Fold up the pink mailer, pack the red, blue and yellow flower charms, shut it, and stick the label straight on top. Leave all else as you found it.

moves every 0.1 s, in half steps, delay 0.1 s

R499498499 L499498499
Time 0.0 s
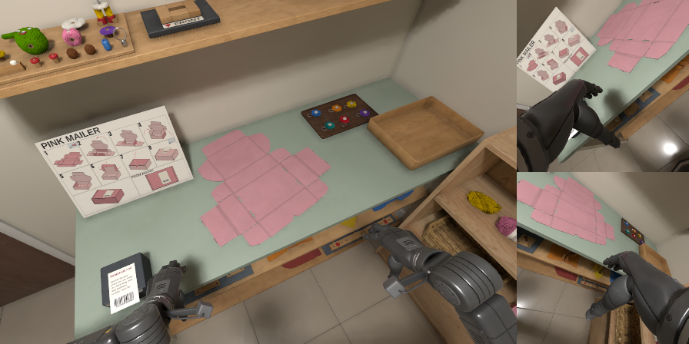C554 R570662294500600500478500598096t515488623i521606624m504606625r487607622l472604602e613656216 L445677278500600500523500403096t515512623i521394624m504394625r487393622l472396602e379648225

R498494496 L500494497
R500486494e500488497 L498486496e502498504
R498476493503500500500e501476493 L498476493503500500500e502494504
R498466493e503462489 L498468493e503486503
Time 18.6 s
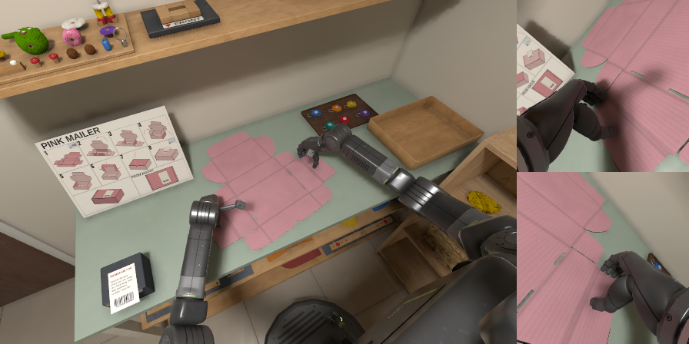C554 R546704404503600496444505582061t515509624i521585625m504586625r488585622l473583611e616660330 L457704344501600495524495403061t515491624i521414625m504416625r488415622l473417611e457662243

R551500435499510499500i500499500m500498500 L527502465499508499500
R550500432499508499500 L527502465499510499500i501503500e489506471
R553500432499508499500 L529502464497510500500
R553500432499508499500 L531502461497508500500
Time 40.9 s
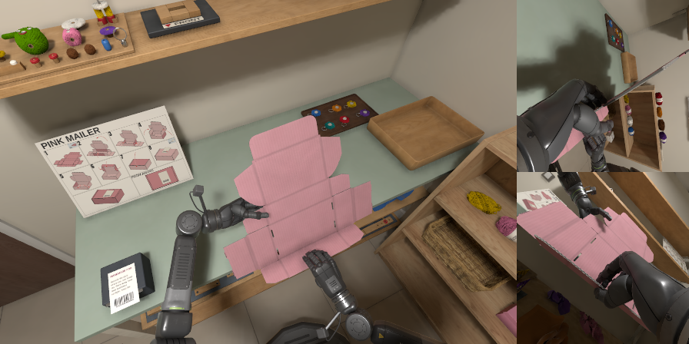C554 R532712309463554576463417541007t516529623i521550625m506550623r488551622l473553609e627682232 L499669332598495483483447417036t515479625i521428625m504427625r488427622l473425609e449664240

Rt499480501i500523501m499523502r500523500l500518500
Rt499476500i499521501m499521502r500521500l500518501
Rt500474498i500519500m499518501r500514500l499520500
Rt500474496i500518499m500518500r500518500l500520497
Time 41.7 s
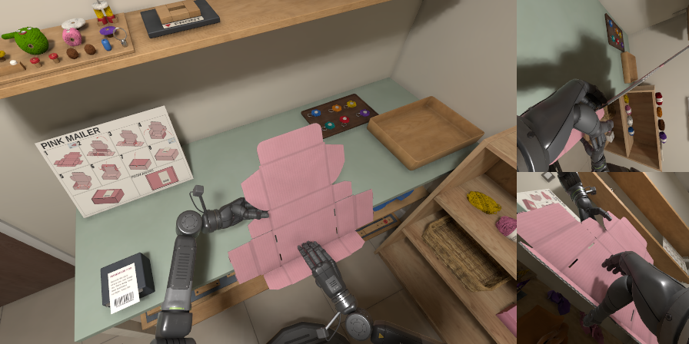C554 R532712309463553576463416541096t517478619i521598626m504597626r488598622l473597606e627682232 L499669332598495483483447417036t515479625i521427625m504427625r488427622l473425609e449664240

R500498500t498505502
R499496501499500499500t497507502 Li500501500
R497492503496502499500t498508502
R497492503t499508502
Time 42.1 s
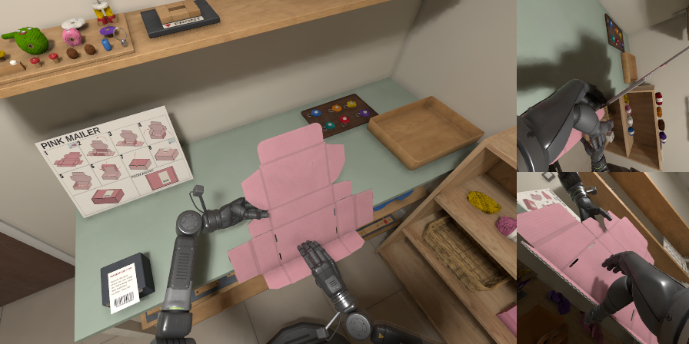C554 R532712309464554576463417541096t516483621i521598626m504598626r488599621l472599605e627682232 L499669332598495483483447417036t515479625i521428625m504427625r488427622l473425609e449664240

R497492503496502499500t499508503
R499492504t500508503
R499492504496502499500t500507502
R497494503t500506501
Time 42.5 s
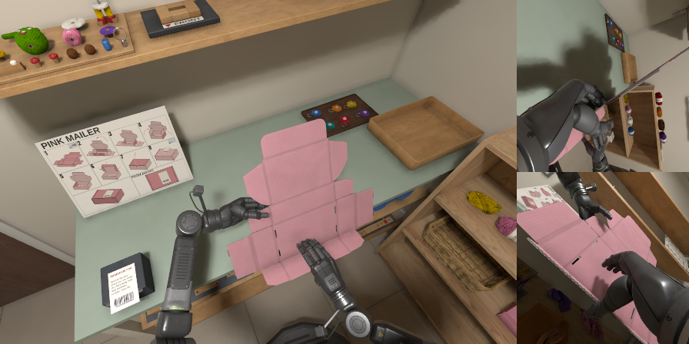C554 R531710310465556575463418544091t515492624i521598626m504598626r488599621l472599605e626682230 L499669332598495483483447417036t515479625i521428625m504427625r488427622l473425609e449664240

R496492504496502499500t500503500
R497492506t500500499
R499492504496502499500
R497494503496502499500t499500500
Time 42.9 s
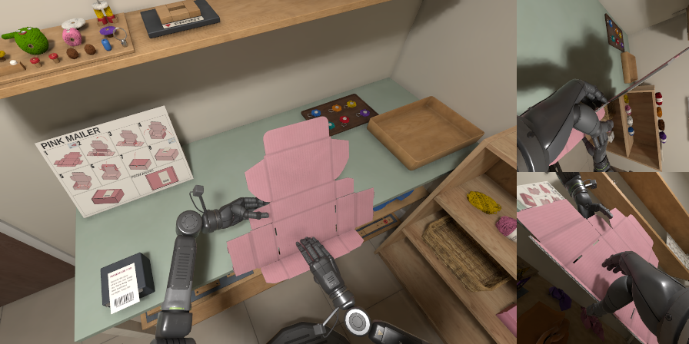C554 R531709311466559574463420547089t516494624i521598626m504598626r488599621l472599605e624682229 L499669332598495483483447417036t515479625i521428625m504427625r488427622l473425609e449664240

R497494503496502499500t499501501
R497494506e488504486
R497494506496502499500t499502500e488504486
R497492506e488504489
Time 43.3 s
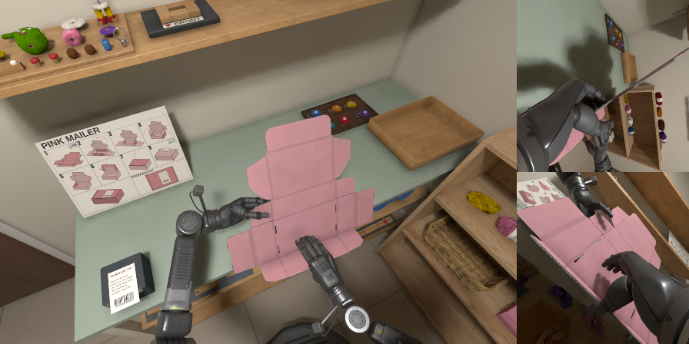C554 R530709312468561573463421549090t515493624i521598626m504598626r488599621l472599605e622683227 L499669332598495483483447417036t515479625i521428625m504427625r488427622l473425609e449664240

R497492503496502499500
R499492504t500501500
R497494506496502499500 Li499501500
R497494506
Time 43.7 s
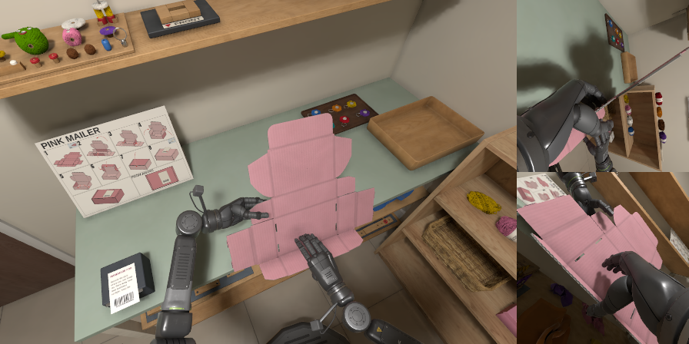C554 R529707313470563571463423552089t515494624i521598626m504598626r488599621l472599605e619684224 L499669332598495483483447417036t515479625i521428625m504427625r488427622l473425609e449664240

R497494503496502499500
R499494504
R497494506496502499500
R497494506 Li501500500
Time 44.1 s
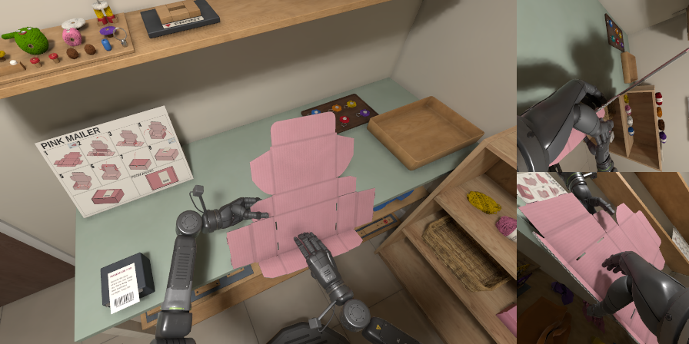C554 R529706313471565570463425555089t515494624i521598626m504598626r488599621l472599605e617684223 L499669332598495483483447417036t515479625i520428625m504427625r488427622l473425609e449664240

R497494506496502499500
R499494507
R499494507496502499500 Li500501500
R497494506496502499500
